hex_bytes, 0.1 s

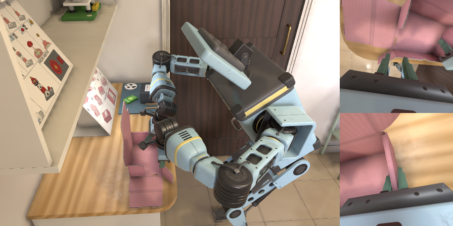R -115 893 1016, -49 87 -3, -6 0 100, 9. L -33 812 801, -10 97 22, -6 -22 97, 33. Base. Camera 915, 0 58 81, 100 0 0

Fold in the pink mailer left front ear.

800800800800800800EC071E7D38567D57D57F6F48800800800
